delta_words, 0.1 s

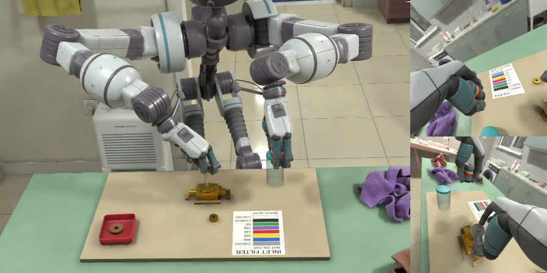R -78 986 1350, 18 97 14, 67 -1 -74, 17, tips 24 32 133, 26 83 135, 9 56 79. L 133 927 1304, 1 100 -1, -24 1 97, 29, tips 22 -34 153, 33 -82 154, 10 -84 154. Camera 1103, -4 54 84, 100 8 0

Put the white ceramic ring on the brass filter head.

R down 21 close 15t500504499i501496499m500499501 L right 0 close 15t500486496i499505499m500508497
